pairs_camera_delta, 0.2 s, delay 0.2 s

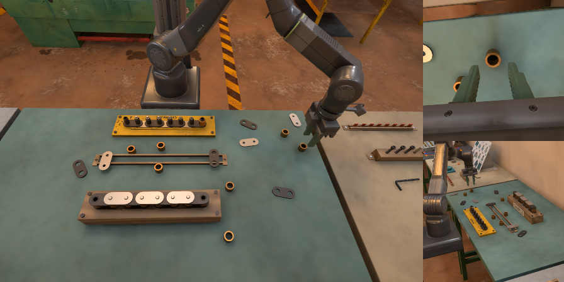R 339 -10 721, -4 60 80, 3 80 -59, 39. Base. Camera 626, 5 -60 -80

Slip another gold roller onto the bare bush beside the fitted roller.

position x=-2 y=+12 z=+19 | base forward=+0 left=+0 turn_left=+0.0
